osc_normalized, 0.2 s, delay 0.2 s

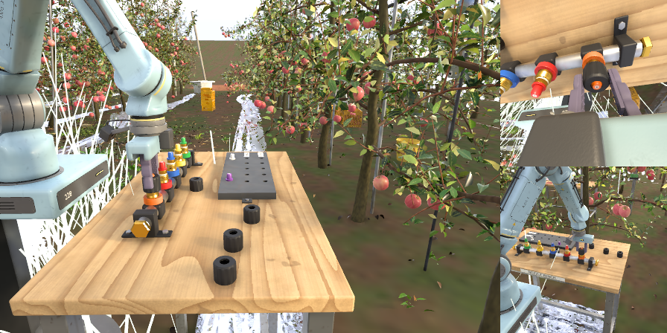R 450 -191 945, 0 0 -100, 1 -100 0, 33. Camera 638 -800 1155, 1 95 -30, 100 -1 0

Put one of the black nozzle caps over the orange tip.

[0.030, -0.027, -0.001, 0.013, -0.005, -0.675, 0.36]
